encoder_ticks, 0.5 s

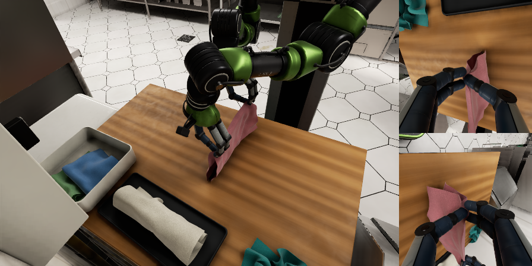R joints -9 -13 136 2 -109 -75, 395 -75 123, 22 69 -69, -9 72 69, 0, tips 0 -5 141, 12 6 144, -12 6 144. L joints -30 42 66 19 -100 114, 615 -76 123, 6 34 -94, -18 -92 -35, 0, tips 0 6 141, 12 -7 144, -12 -7 144. Torso joints 686. Base. Camera 961 110 600, -57 -39 -72, -49 87 -7
1940,1899,3591,2068,809,1193,0,0,-5,141,12,6,144,-12,6,144,1706,2522,2795,2264,906,3344,0,0,6,141,12,-7,144,-12,-7,144,686,0,0,2048

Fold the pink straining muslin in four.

1940,1898,3591,2068,810,1192,0,0,11,132,12,-7,137,-12,-8,137,1707,2520,2798,2264,904,3343,0,0,-11,132,12,8,137,-12,7,137,686,0,0,2048
